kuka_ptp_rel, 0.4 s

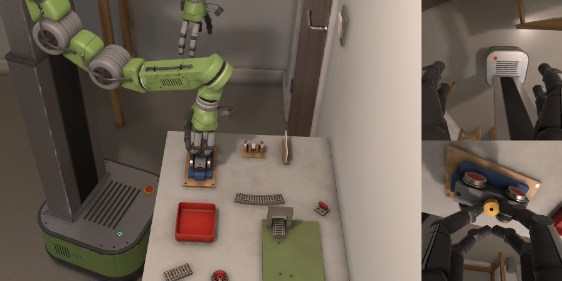R joints -1 7 42 58 100 161 157, 516 -221 77, -16 -13 -98, 65 -76 0, 19, tips 19 -17 147, 18 18 146, -18 7 143, -18 -8 143. L joints -6 -59 94 82 110 159 -154, 350 169 160, 0 0 -100, 0 -100 0, 126, tips 18 74 147, 18 -74 147, -18 -74 147, -18 74 147. Torso joints 775. Base. Camera 982 -1266 1148, -28 69 -67, 93 38 1

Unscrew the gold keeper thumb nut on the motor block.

R: PTP_REL {A1 -1.18, A2 -5.64, A3 2.05, A4 5.65, A5 10.12, A6 -15.73, A7 -31.14}
R: GRIP(4.3)
R: SET_middle({middle_x 0.0, middle_y 1.2, middle_z 0.1})
L: PTP_REL {A1 0.00, A2 0.05, A3 0.00, A4 -0.06, A5 0.00, A6 0.00, A7 0.01}
